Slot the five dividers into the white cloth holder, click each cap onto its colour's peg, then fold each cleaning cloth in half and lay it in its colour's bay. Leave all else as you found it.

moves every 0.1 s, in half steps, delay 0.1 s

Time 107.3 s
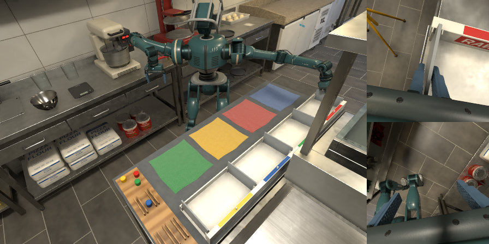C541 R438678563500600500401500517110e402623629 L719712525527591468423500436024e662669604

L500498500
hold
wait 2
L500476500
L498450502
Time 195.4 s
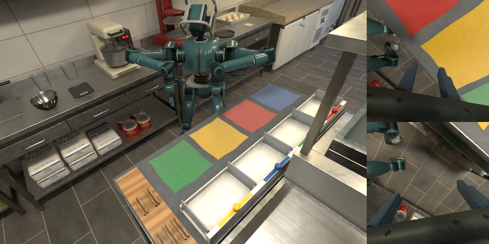C541 R467686517504600501490501400110e408625564 L535686503501600500481500402040e606628525

R494498497499516506500e508484499
R496498497499512506500
R496496497499508504500
hold
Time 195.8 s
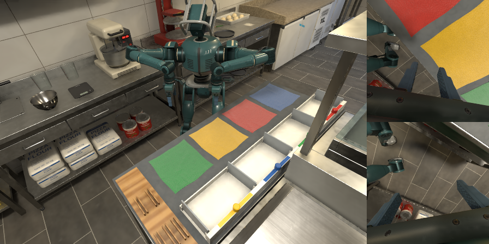C541 R466685516500600500481500402110e410623564 L535686503501600500481500402040e606628525

hold
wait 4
R502502500
hold
hold
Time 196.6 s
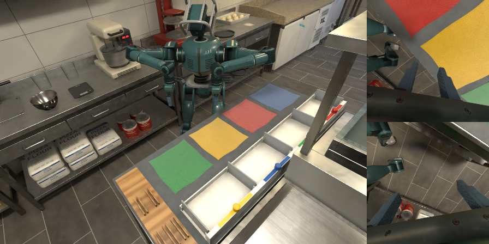C541 R466686516500600500481500402110e410623564 L535686503501600500481500402040e606628525

hold
B499501502
B498504509
B496508521
R502498500 B493513534
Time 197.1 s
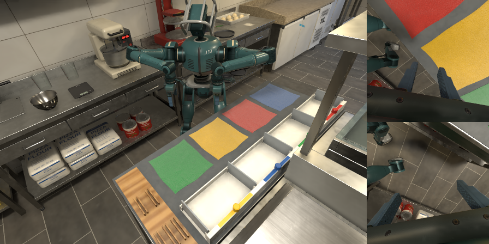C541 R470686515501600500484500401110e413623561 L539686504501600500483500401040e610628527

B490517546
B488521556
B487524564
B485527571
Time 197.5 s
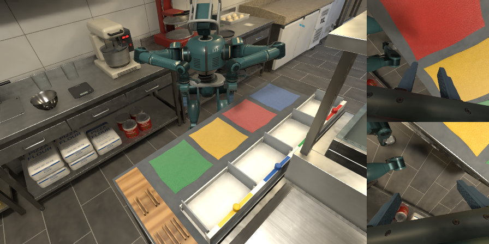C541 R496685512500600501499501400110e431623549 L565686511501600500499500400040e631628545

B483528577
B482529580
B483529580
B483529579
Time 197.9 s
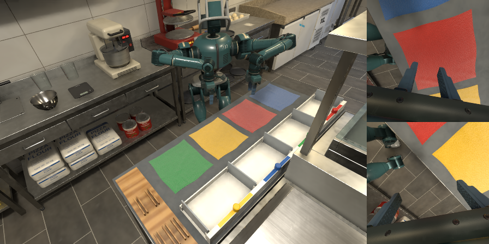C541 R533685514500600501522501402110e462623535 L601686529501600500521500402040e657628578

B484528575
R498500500498500500500 B485526570
B487523562
R498500500 B489519553
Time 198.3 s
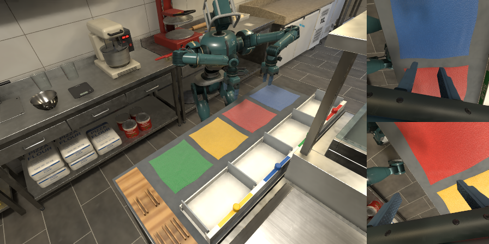C541 R565685523500600500541500409110e491623530 L629686552500600500541500409040e674628611

B492515542
B494511531
B497507518
hold
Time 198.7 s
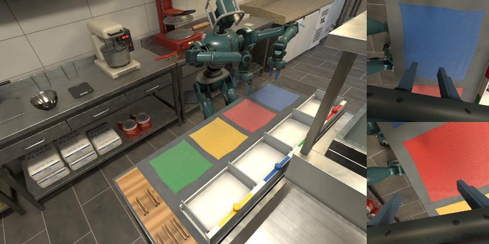C541 R579685530500600500550500413110e505622529 L640686564500600500550500413040e679628627

B501501502
B502502503
L500500500500500502500 B502504506
B503506508
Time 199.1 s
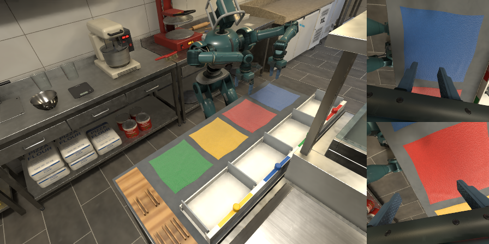C541 R581685530500600500551500414110e507622528 L641686565500600500550500414040e680628628

B504507510
B505507512
B506508513
B506509513
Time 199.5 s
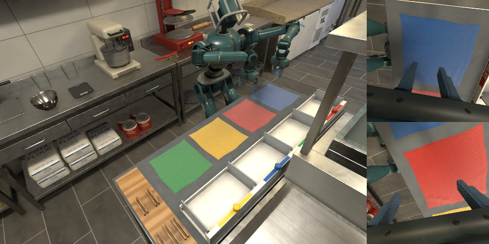C541 R588685530500600500553500415110e514623526 L647686567500600500553500415040e684629632

B506509514
B506508514
B506508513
B505508512
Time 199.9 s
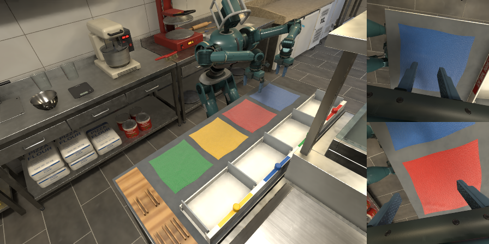C541 R597685531500600500557500418110e523622525 L655686571500600500556500417040e689629637

B505507511
B504506509
B503504507
B502503505
